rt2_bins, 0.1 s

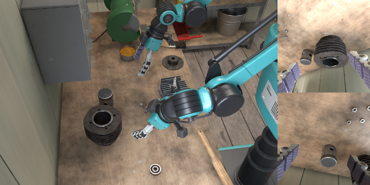R 649 -182 1055, 40 1 -92, -3 100 0, 94. L 680 145 1101, 37 -46 -81, 57 80 -19, 94. Camera 772 733 1877, -9 -68 -73, -99 13 0

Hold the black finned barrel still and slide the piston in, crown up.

0 137 132 123 128 120 129 48 139 124 125 122 118 117 48
